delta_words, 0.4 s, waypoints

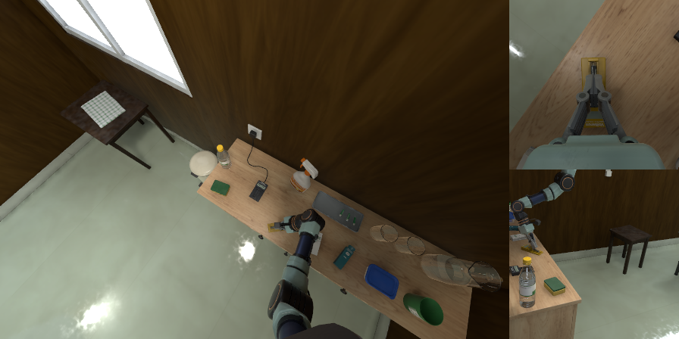R 118 906 43, -49 87 -6, -14 -2 99, 0. Base. Camera 1747, 0 93 36, 100 0 0

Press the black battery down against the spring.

R left 10 down 14 near 7 tipnear 1 B500500500
